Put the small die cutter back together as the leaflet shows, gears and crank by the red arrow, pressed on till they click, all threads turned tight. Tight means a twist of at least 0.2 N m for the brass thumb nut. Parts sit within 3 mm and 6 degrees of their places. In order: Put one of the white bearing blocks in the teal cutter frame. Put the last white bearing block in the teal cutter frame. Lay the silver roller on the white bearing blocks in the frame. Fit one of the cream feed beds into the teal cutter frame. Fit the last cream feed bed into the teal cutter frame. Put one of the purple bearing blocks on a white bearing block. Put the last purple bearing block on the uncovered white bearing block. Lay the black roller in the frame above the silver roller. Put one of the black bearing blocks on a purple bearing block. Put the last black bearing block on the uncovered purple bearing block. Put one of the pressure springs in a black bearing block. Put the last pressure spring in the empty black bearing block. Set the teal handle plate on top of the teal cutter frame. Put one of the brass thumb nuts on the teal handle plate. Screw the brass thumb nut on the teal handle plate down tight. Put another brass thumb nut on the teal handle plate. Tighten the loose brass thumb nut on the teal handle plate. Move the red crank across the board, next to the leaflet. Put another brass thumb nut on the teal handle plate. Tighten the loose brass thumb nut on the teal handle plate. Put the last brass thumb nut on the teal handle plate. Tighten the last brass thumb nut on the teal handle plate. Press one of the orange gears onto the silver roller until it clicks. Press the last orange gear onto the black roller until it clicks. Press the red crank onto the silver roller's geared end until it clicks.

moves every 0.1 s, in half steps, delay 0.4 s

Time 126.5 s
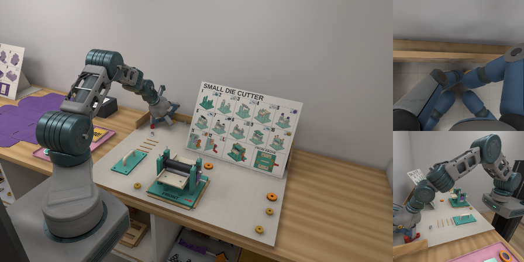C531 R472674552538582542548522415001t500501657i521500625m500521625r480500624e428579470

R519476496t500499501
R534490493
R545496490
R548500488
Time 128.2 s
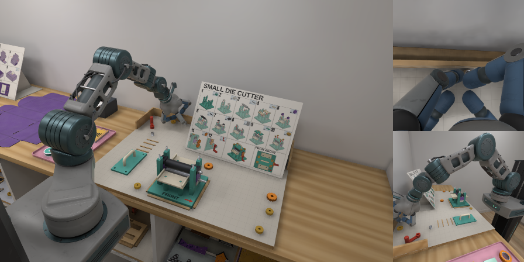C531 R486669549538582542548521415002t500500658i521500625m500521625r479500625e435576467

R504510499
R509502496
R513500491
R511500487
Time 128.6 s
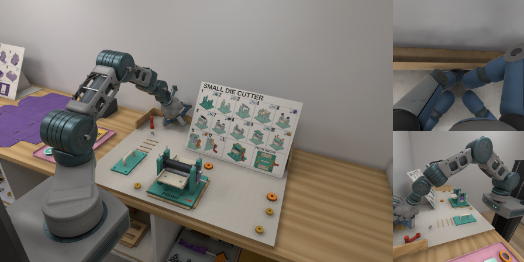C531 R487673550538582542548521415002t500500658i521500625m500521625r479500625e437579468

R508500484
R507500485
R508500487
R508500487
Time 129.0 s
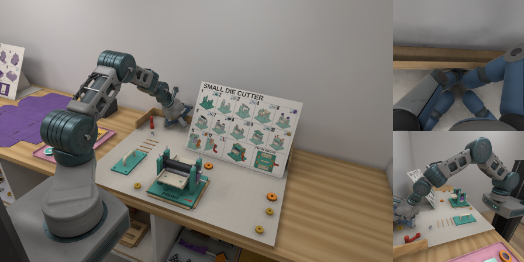C531 R489674549538582543548521415002t500500658i521500625m500521625r479500625e438579468

R501500492
R496500498
hold
hold
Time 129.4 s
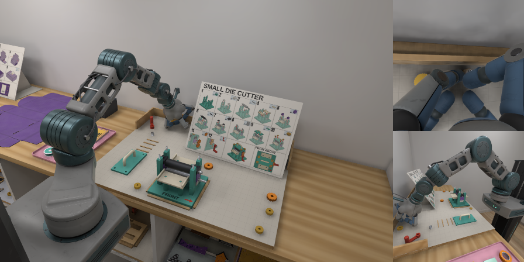C531 R490674546538582543548521415002t500500658i521500625m500521625r479500625e439578467

hold
R498502504
R497502510
R499502516
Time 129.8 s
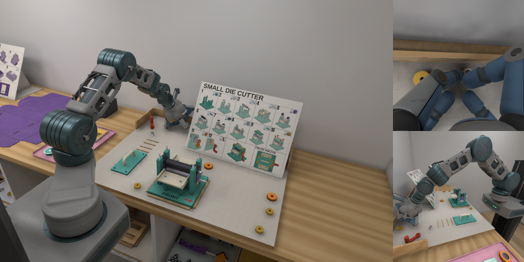C531 R490674545538582543548521415002t500500658i521500625m500521625r479500625e438577467

R506502518t500498501
R510502510
R512502499t500497501
R510502490
R510502486t500498501
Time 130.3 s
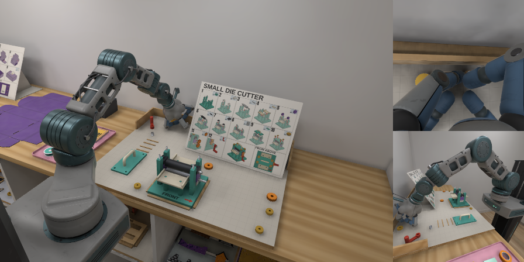C531 R490674547538582542548521415000t500502657i521500625m500521625r479500625e438578467

R506502484
R504502482
R503502480t500503499
R503502480t500504499
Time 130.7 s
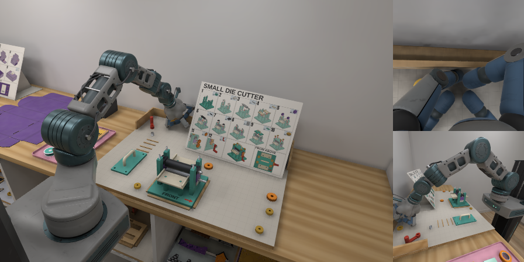C531 R491674548538582543549521415003t500499658i521500625m500521625r479500625e440579468

R504502482
R503502483t500504498
R496504491t500503499
R490502500t500502499
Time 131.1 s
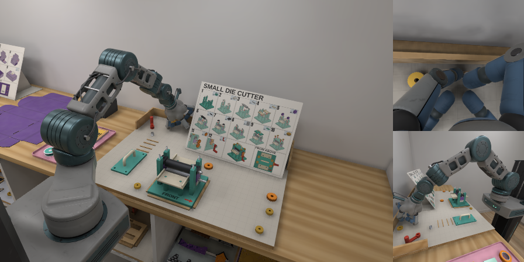C531 R492674544538582543549522415005t500497659i521500625m500521625r479500625e440577466

R491502501t500502499
Rt500500499
hold
hold
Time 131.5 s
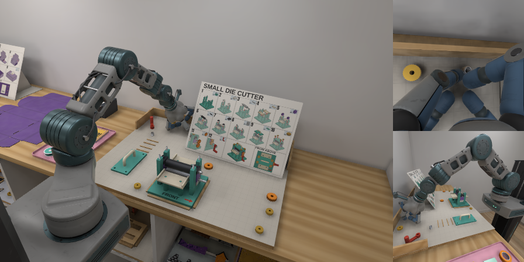C531 R493674542538582543549522415002t500500658i521500625m500521625r479500625e440575465

R499502508
R499502516
R502500520
R507500520t500497502
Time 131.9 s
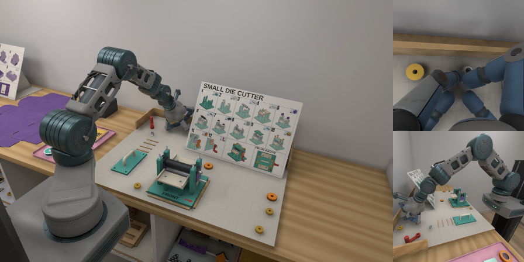C531 R492674542538582543548521415001t500501657i521500625m500521625r479500625e439575465

R513500518t500496502
R515502514
R515502507
R511502502t500497502
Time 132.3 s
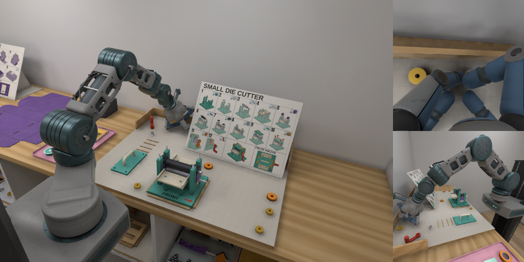C531 R491674544538582542548521415000t500503656i521500625m500521625r479500625e439577466

R510502497
R512502496
R510502490
R511504485
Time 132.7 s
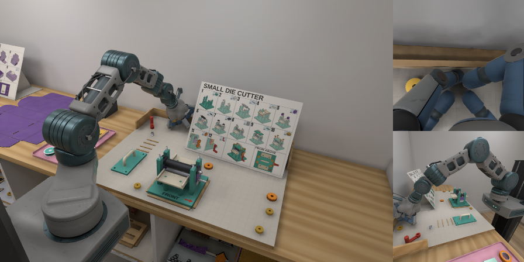C531 R494674547538582542548521415001t500501657i521500625m500521625r479500625e441579467

R510504480t500501499
R509504481t500503498
R504504492t500505498
R502504503t500505498
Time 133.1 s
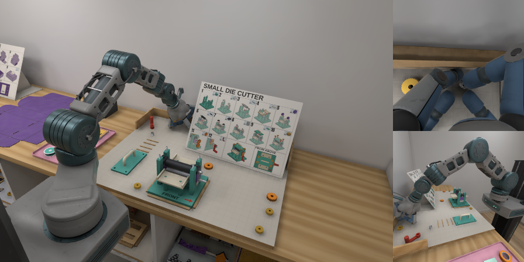C531 R495674546538582543549522415005t500497659i521500625m500521625r479500625e442578467

R506502505
R514502500t500503498
R520502498t500502499
R519502496
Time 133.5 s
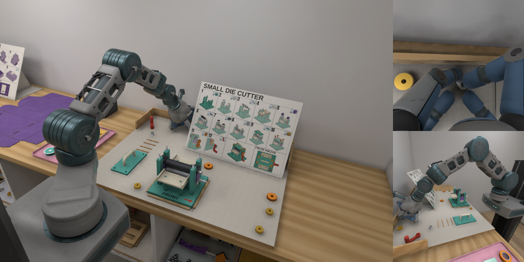C531 R496674544538582543549522415005t500497659i521500625m500521625r479500625e443577466

hold
hold
Rt500499500
hold
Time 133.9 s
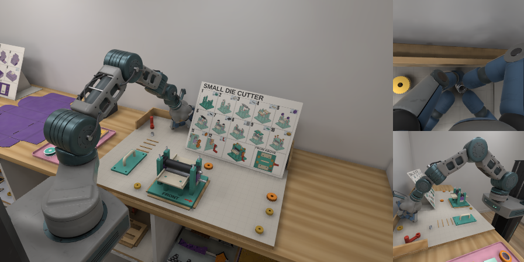C531 R498674544538582543549521415001t500501657i521500625m500521625r479500625e444578466

hold
R500504497
R499504496
R495504489
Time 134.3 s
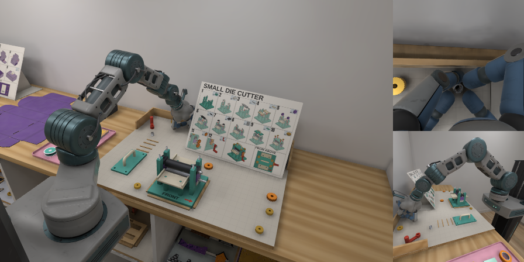C531 R499674544538582543549521415001t500501657i521500625m500521625r479500625e445578466

R490504483
R488506479t500501500
R489506478
R489506478t500502499
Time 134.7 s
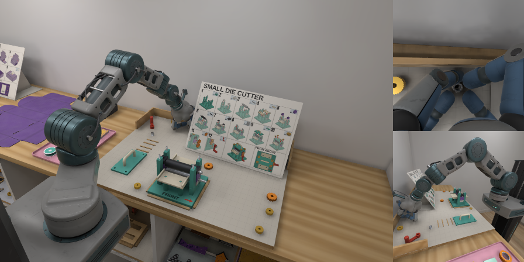C531 R499674544538582543548522415002t500500657i521500625m500521625r479500625e445578466

R488506477
R488506477t500504498
R490506480
R495506489
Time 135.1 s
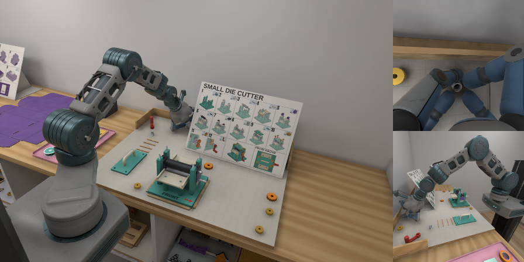C531 R498674540539581543548522415004t500498659i521500625m500521625r479500625e444575464

R499506498t500503498
R501506504
R503504505t500503499
R504504502
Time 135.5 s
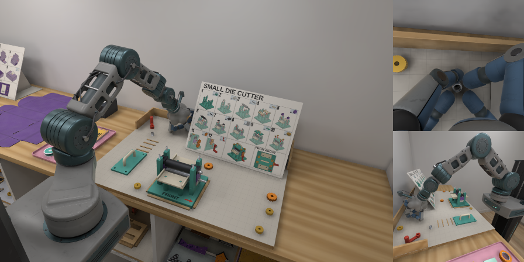C531 R496674536539581543549522415003t500499658i521500625m500521625r479500625e442573462

hold
Rt500499500
hold
Rt500498501
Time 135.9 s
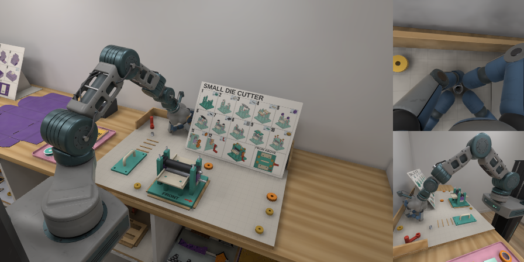C531 R496674537538582543549522415000t500502656i521500625m500521625r479500625e442573463

R504504502
R505502504t500498501
R506500508
R506500508t500497502
